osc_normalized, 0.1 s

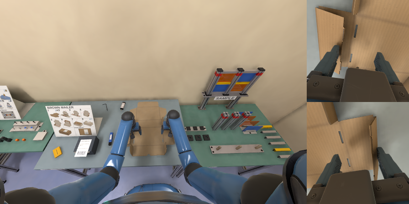R 501 -135 54, 1 5 -100, 0 -100 -5, 80. L 502 118 53, 0 -6 -100, 0 -100 6, 80. Base. Camera 106 -4 869, 65 -3 -76, -5 -100 0

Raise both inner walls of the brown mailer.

[-0.002, -0.116, 0.005, -0.025, -0.003, -0.001, -0.59, 0.003, 0.119, 0.005, 0.023, -0.005, 0.000, -0.57, 0.000, 0.000, 0.000]
